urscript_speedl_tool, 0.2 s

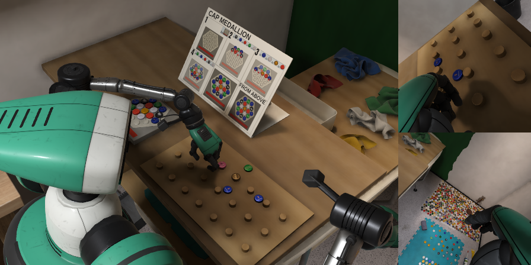R 297 689 410, 0 100 0, 82 0 57, 96, tips 15 -12 123, 21 106 124, 4 106 125, -13 107 122, -28 104 102. L 16 1018 895, -2 100 2, -70 -3 71, 23, tips 17 -20 106, 17 -73 107, 7 -44 74, -10 -40 66, -22 -39 60. Base. Camera 1914, 0 70 71, 100 0 0

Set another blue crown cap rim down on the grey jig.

speedl(in_tool([0.000, 0.000, 0.000, 0.00, 0.00, 0.00]), a=5) # right
rq_move(0) # right
set_thumb([0.000, 0.000, 0.000]) # right
set_index([0.000, 0.000, 0.000]) # right
set_middle([0.000, 0.000, 0.000]) # right
set_ring([0.000, 0.000, 0.000]) # right
set_little([0.000, 0.000, 0.000]) # right
speedl(in_tool([0.002, -0.207, -0.006, 0.02, -0.02, 0.11]), a=5) # left
rq_move(193) # left
set_thumb([0.000, 0.000, 0.000]) # left
set_index([0.000, 0.000, 0.000]) # left
set_middle([0.000, 0.000, 0.000]) # left
set_ring([0.000, 0.000, 0.000]) # left
set_little([0.000, 0.000, 0.000]) # left
set_base([0.000, 0.000, 0.00])
